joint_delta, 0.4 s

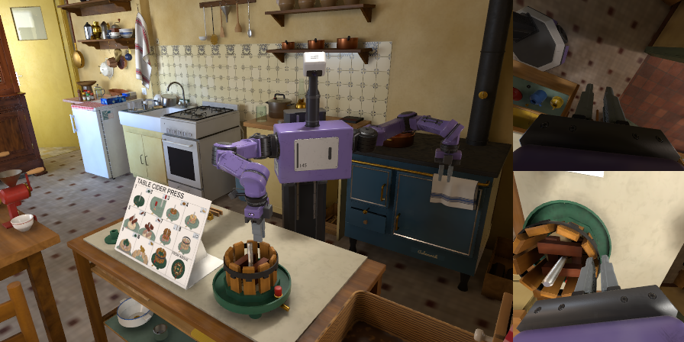R joints 103 39 80 60 -38 -118 -3, 619 -313 179, -5 3 -100, -89 45 6, 14. L joints 76 122 112 122 -38 -118 11, 280 521 180, 0 0 -100, 51 86 0, 22. Torso joints 665. Base. Camera 1656 -404 794, -93 8 -35, 10 99 -4

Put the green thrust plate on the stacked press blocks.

R583446503404622346561540 L499500502499502498501500 T499
